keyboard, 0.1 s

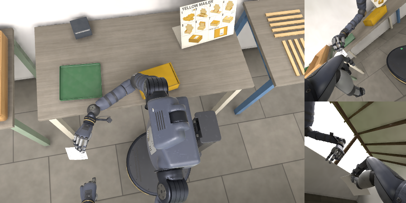R -281 1349 219, -21 50 -84, -11 -87 -49, 0, tips 16 41 123, 22 51 125, 4 53 124, -13 51 121, -27 49 109. L -207 1365 25, -1 100 9, 13 9 -99, 53, tips 15 0 124, 15 -93 125, 6 -44 74, -10 -40 66, -21 -39 60. Base. Camera 1534, 6 94 35, 100 -6 0

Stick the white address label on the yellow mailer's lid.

L> x1 B -18 0 3.1
